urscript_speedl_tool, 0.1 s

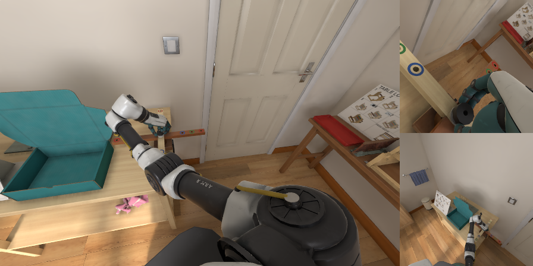R -180 518 524, 0 100 0, 88 0 47, 29, tips 13 24 124, 24 68 126, 6 67 125, -10 43 56, -22 42 50. Base. Head -40 42. Camera 622, 2 70 71, 100 -4 0

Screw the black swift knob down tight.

speedl(in_tool([0.003, 0.000, 0.002, 0.00, 0.00, 0.00]), a=5)
rq_move(165)
set_thumb([0.000, 0.000, 0.000])
set_index([0.000, 0.000, 0.000])
set_middle([0.000, 0.000, 0.000])
set_ring([0.000, 0.000, 0.000])
set_little([0.000, 0.000, 0.000])
set_base([0.000, 0.000, 0.00])
set_head([0.00, 0.00])
